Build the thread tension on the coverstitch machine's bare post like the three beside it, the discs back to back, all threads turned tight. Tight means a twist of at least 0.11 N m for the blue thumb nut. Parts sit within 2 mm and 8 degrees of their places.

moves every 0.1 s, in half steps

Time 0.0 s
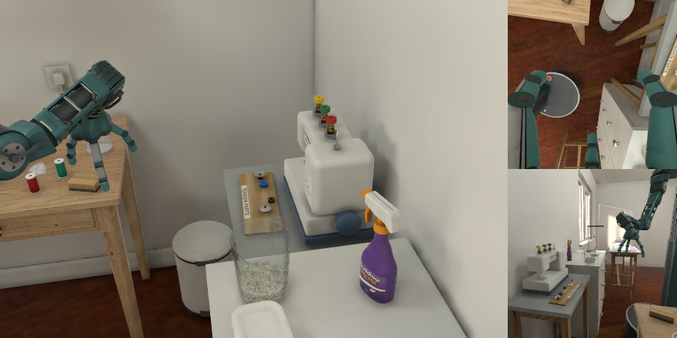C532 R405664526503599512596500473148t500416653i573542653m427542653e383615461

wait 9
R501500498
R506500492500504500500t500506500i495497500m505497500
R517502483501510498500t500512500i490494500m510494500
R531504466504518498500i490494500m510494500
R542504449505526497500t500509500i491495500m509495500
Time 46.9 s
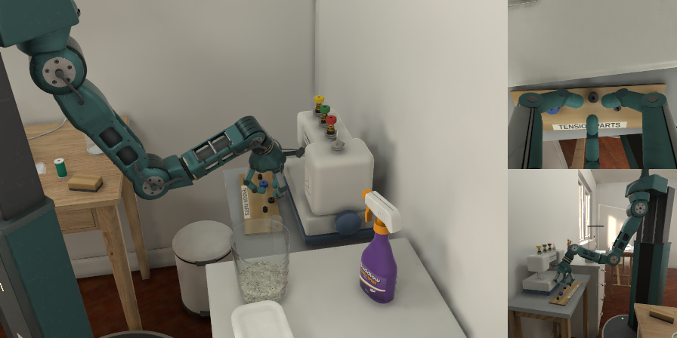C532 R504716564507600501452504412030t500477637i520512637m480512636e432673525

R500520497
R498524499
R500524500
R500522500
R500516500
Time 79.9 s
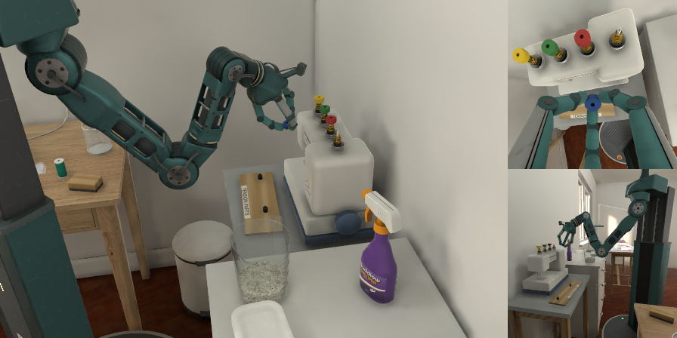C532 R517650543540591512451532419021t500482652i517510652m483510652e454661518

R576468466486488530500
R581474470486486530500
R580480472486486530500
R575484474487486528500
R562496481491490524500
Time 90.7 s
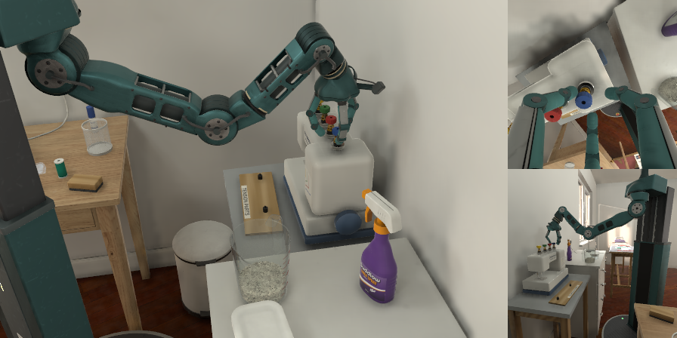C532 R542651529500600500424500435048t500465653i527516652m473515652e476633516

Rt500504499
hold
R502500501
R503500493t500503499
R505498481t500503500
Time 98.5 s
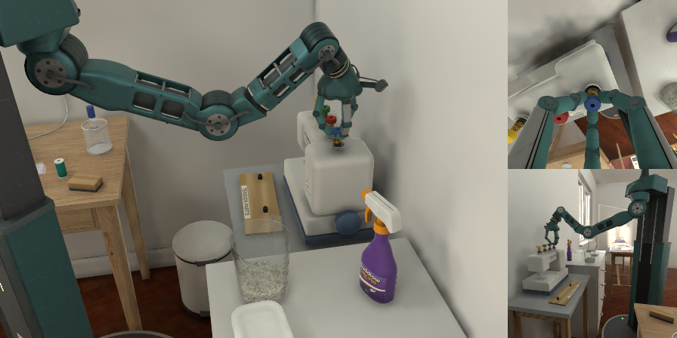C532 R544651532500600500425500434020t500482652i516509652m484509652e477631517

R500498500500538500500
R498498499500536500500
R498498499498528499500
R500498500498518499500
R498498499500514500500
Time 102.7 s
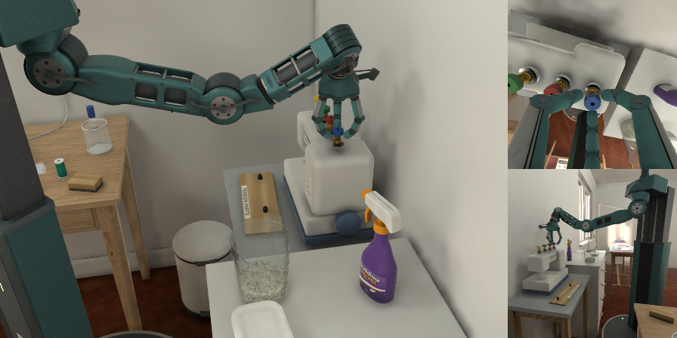C532 R544651532500600500489501401032t500476652i520512652m479512652e481619514

Rt500504500i496498500m504498500
Rt500504500i496498500m504498500
Rt500504500i496498500m504498500
Rt500502500i501500500m504498500
Rt500499500m504497500
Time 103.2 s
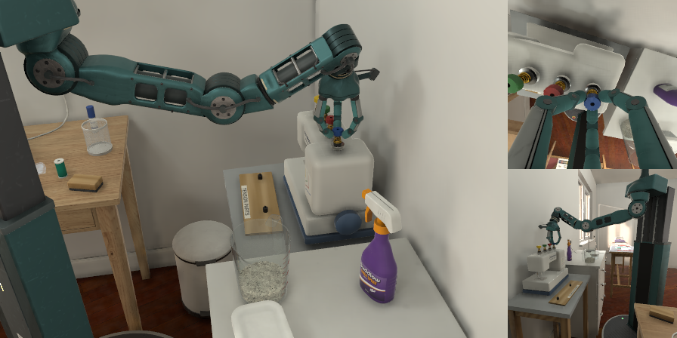C532 R544651532500600500489500401024t500479653i519511653m484509653e481619514

Rt500506497i491495496m507496496
Rt500512495i484491492m513493492
Ri485491493
Rt500512495i485491492m514492492
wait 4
R503500500
hold
Rt500512495i484490492m515491492
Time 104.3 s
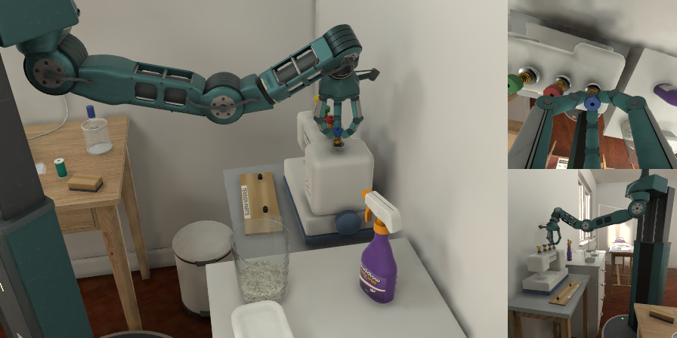C532 R544651532500600500489500401020t500481652i516510652m485509652e481619514

Rt500514493i482489490m517490490
Rt500516492i480488488m519488488
R503500500500502500500i480488488m520488488
R502500501500514500500i480488488m520488488
R502500501500528500500t500516492i480488488m520488488
R502500501500536500500
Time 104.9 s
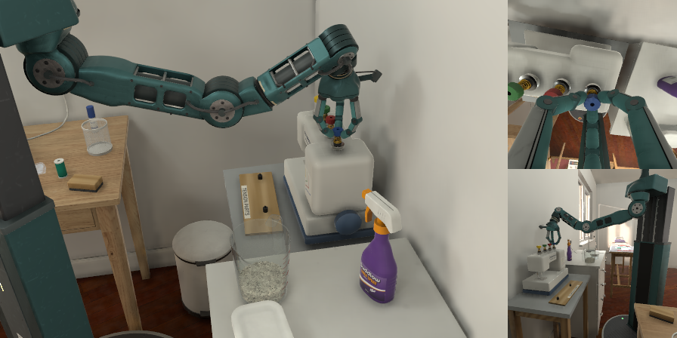C532 R544651532500600500476500403019t500481652i516509652m485509652e480621514

R502500501500538500500
R502500501500536500500i481488488m520487487
R500500500500538500500i481488488m520487487
R500500500500538500500i481488488m520487487
R502500501500536500500i481488488m520487487
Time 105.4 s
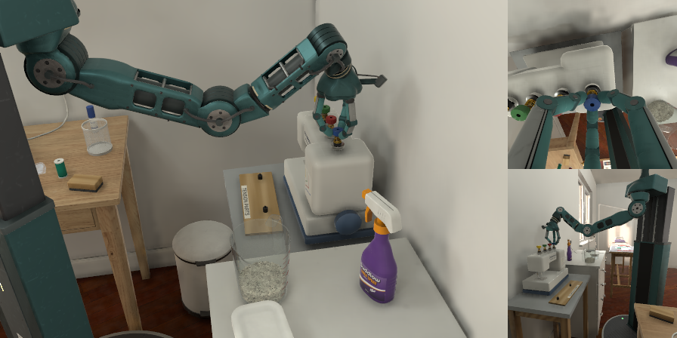C532 R544651532500600500445500416019t500482651i516509652m485509652e478627515

R502500501500528500500i481488488m519487487
R500500500500520500500i481488488m520487487
R500500500500514500500i481488488m520487487
R500500500500514500500m520487487
R500500500500514500500m520486487
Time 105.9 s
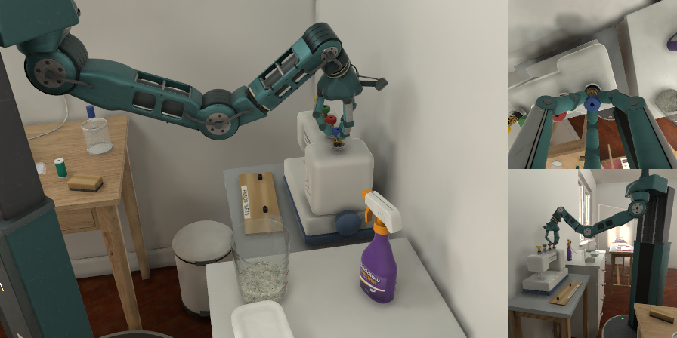C532 R544651532500600501433501426020t500482651i516509652m485509652e477630516

R500500500500514500500m520486487
R502500501498514499500m520486487
R502500501500516500500m519486487
R500500500500516500500m520486487
R500500500500514500500m519486487
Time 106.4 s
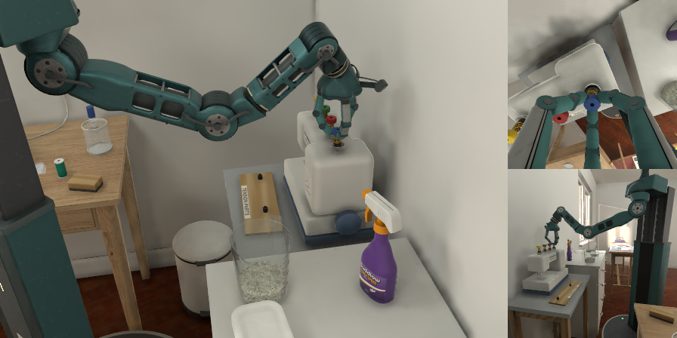C532 R544651532500600500425500433020t500481652i516509652m485509652e477631517

R502500501500514500500m519486487
R502500501500516500500m519486487
R500500500500516500500m520486487
R500500500500514500500m520485487
R500500500500514500500i481489489m521485486
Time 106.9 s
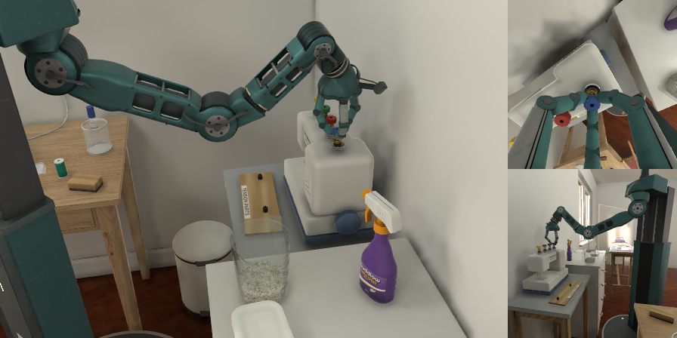C532 R544651532500600501418500443020t500482652i515509651m484509652e476632518

R500500500500514500500m521485486
R502500501500514500500m520485486
R502500501499514502500m520485487
R500500500498522499500m520485487
R500500500498530499500t499515493m520485487
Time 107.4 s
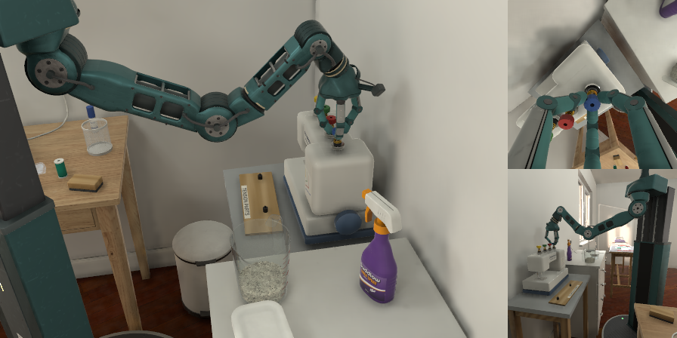C532 R544651532500600500410500457019t500482651i515509652m485509652e476633519

R500500500500522500500t499515493m520485487
Rt499515493m519485487
Rt499515493m519485487
R501500498500502500500t499515493m519485487
Rt499512495i485492492m515488491
Rt500504499i495497498m505496498
Rt500499500i501500500m499500500
Rt500499500i501501500
Rt500498499i502501499m499501499
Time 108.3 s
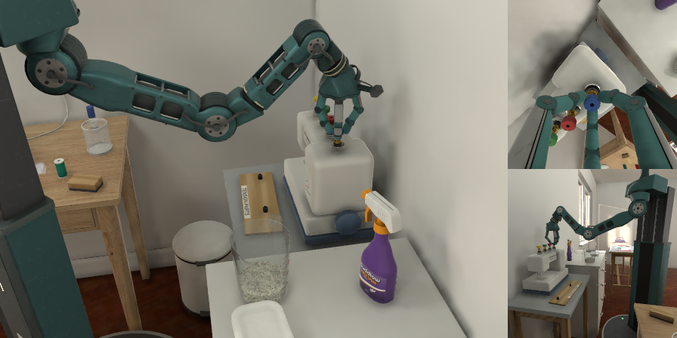C532 R544651532500600500407500463023t500480652i517510652m483510652e475633520

Rt500498499m499501499
Rt500497499i503502500m498501499
Rt500498500
R499498502t500498500i503502500m497502500
R499488502t500493501i507504501m493504501
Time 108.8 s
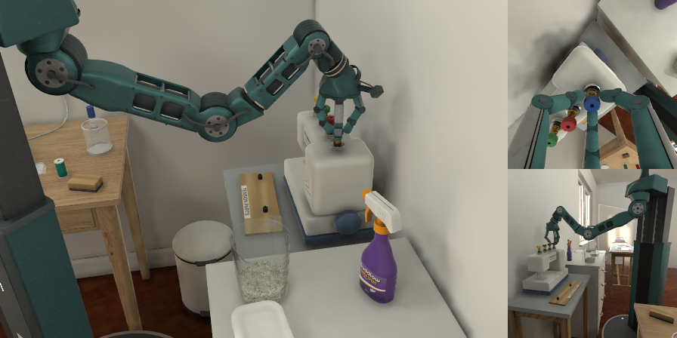C532 R544651532500600500407500463029t500477651i520511652m480511651e475633520

R499472502t500496501i504502501m496502501
R490454500500498497500t500491501i508504501m493504501
R477444497499496492500t500488500i510506500m490506500
R458454494500490482500t500484500i514508500m486508500
R442474492500486474500t500482500i516509500m484509500
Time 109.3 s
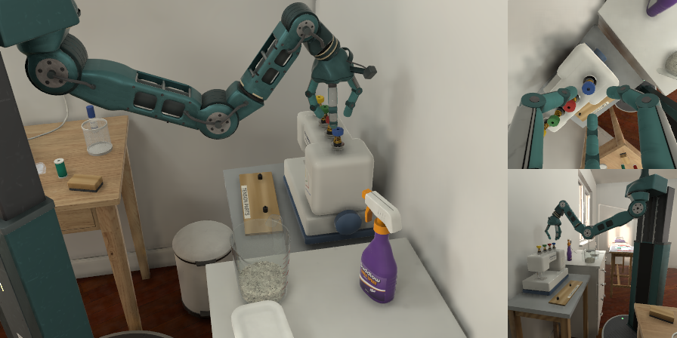C532 R540640532508600500409507460057t500462652i532518652m468518652e475633520

R431486490501484470500t500484500i515509500m485509500
R426490489500482469500
R426492489500482469500
R426492489500484469500
R431492490500484472500
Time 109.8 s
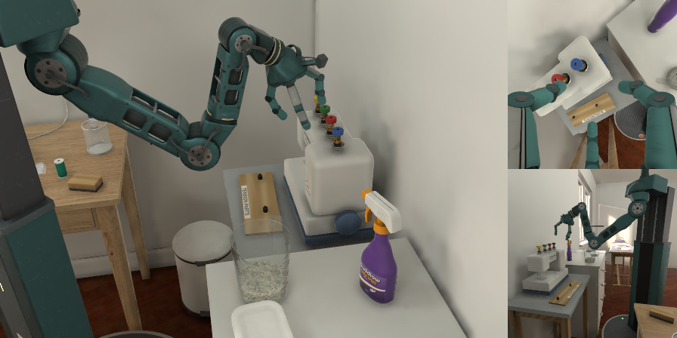C532 R522637529536593503422533447090t500446652i546527652m454527652e464651516

R441494491499486476500
R457496493500490482500
R474498497500494490500
R488500498501496496500
hold
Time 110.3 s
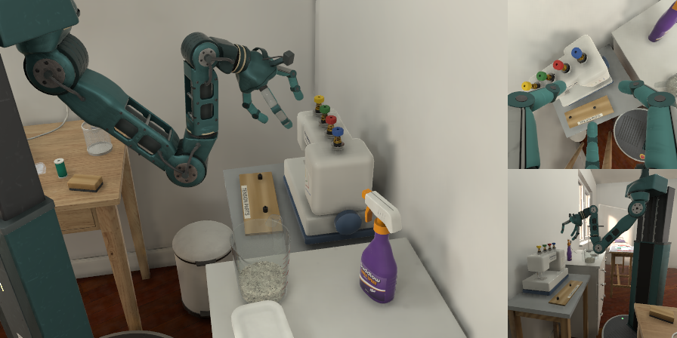C532 R512636528550586507432544440091t500446652i546527652m454527652e457658513

hold
hold
hold
hold
hold
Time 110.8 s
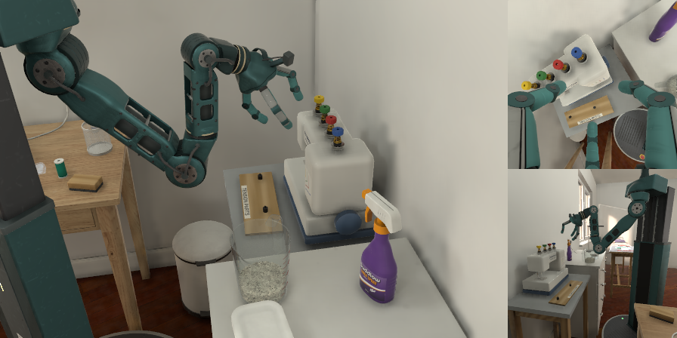C532 R512636528550587507433544440091t500446652i546527652m454527652e457658513

hold
hold
hold
hold
hold
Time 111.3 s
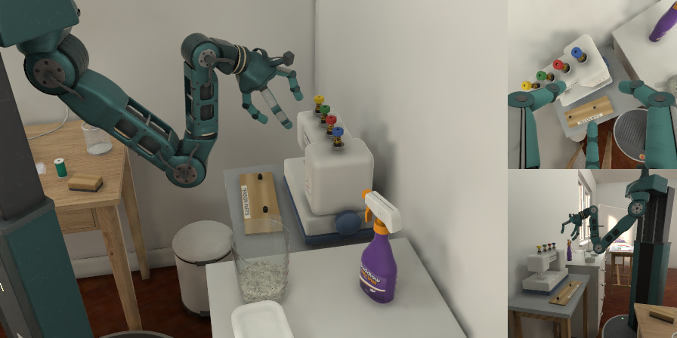C532 R512636528550587507433544440091t500446652i546527652m454527652e457658513

done
